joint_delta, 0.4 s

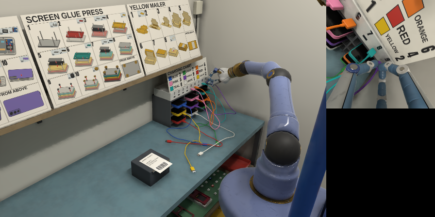R joints 68 63 37 50 26 40 -12, 649 -496 191, 86 1 -51, 24 -89 39, 4, tips 0 -15 146, 2 1 140, -9 10 145. Torso joints 460. Base. Camera -130 816 759, 59 -67 -45, -75 -66 0

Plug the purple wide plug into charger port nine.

R501502502502501497496496t500512494i498499499m509488494 B500500500
